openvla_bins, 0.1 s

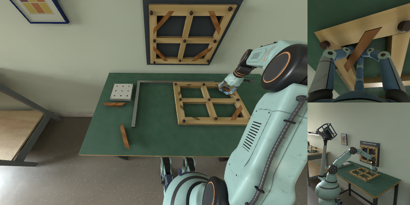R 490 -84 710, 6 51 86, -71 63 -32, 15, tips 0 -22 146, 9 9 142, -8 9 142. Base. Camera 560, 0 -55 -83

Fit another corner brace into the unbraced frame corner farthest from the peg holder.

128 128 128 128 128 128 1 128 126 129 129 129 128 127 130 128 128 128 128
